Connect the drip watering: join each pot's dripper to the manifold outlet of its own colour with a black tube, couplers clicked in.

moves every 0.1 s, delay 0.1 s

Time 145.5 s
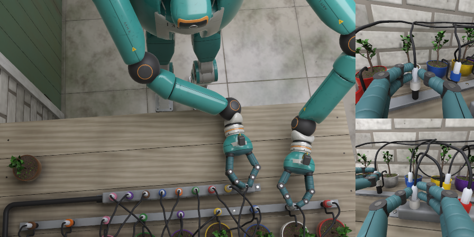C575 R553789278516500401402493484011t500485644i512513646m488514646e477759357 L588786264481501402402504519011t500515645i512488646m488487646e621728365

R496501522t500498501i500502501m500502501 L506503531t500502501i500498500m500497500
R492500533 L509500544m500500501
R491496536t500501500e480511501 L511496550t500499500m500501500
R490493535m500499500e482508500 L511492549t500499500
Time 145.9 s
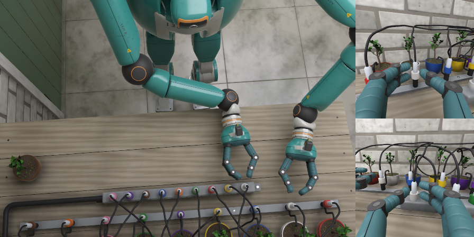C575 R551788287516501401402493484018t500482646i512517647m488517647e472762358 L590785276482502402402504518017t500518646i512484646m488483646e628725371

R489489533e483507500 L513489547
R489486529e484505500 L514486544
R491487521e489503500 L512486534
R493490513e493501499 L509489522
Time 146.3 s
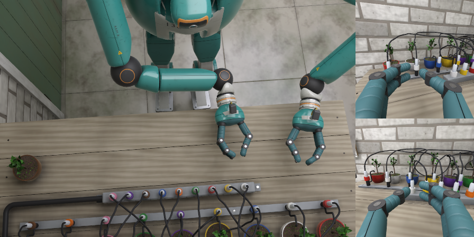C575 R546782302517501401402493483016t500483646i512517647m488516647e462765357 L597778299482502402402505518016t500517645i512484646m488484646e640715386

R496495506 L504495510
R499499501 L501499502
hold
hold
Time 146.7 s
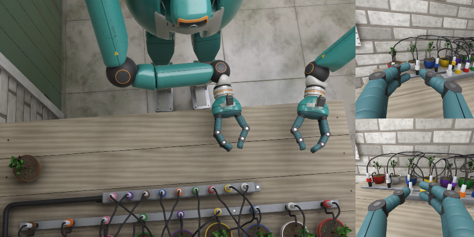C575 R544779305516501401402493484016t500483646i512517647m488516647e461765357 L598776303482502402402504518016t500517645i512484646m488484646e642713389

hold
hold
L500502500
R500502500 L500503500
hold
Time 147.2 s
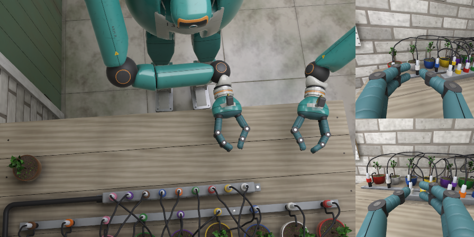C575 R544779305516500401402494484016t500483646i512517647m488516647e461765357 L598776303482502402402504518016t500517645i512484646m488484646e641714388

hold
hold
hold
hold
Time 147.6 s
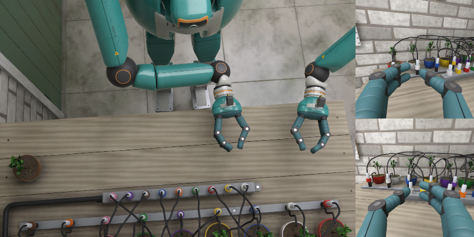C575 R544780305516500401402494484016t500483646i512517647m488516647e461765357 L598776303482502402402504518016t500517645i512484646m488484646e641714388

hold
hold
hold
hold
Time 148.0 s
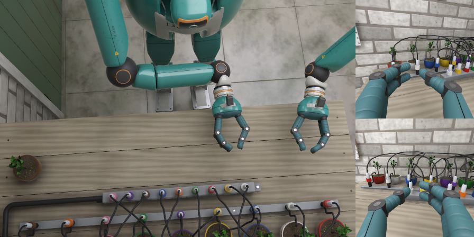C575 R544780305516500401402494484016t500483646i512517647m488516647e461765357 L598776303482502402402504518016t500517645i512484646m488484646e641714388

done
